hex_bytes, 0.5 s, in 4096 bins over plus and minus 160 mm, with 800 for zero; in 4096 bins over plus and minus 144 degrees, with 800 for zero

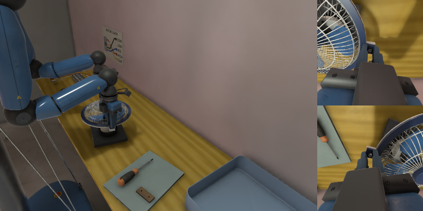R -186 549 774, 0 100 0, -75 0 66, 16. L -289 551 1023, 0 100 0, -37 0 93, 16. Base. Camera 718, 3 50 87, 100 -5 0

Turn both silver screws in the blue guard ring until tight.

8017FF8057FF7FF672D498008008008017FF673D4B800800800
